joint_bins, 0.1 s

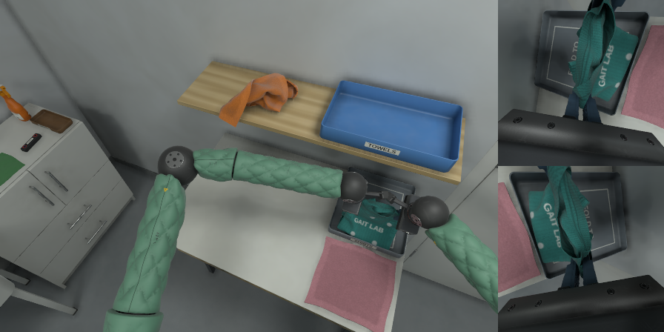R joints 104 57 -96 108 -95 71 141, 823 -284 144, 40 15 -90, 92 0 40, 8. L joints 109 17 -102 96 85 -66 -11, 824 -150 145, 40 -19 -90, -92 0 -40, 8. Torso joints 465. Base. Camera 210 -90 1072, 53 31 -79, 42 -90 -7

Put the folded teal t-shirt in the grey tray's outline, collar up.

128 126 125 125 128 125 127 13 126 127 126 124 128 130 126 11 128 128 128 128
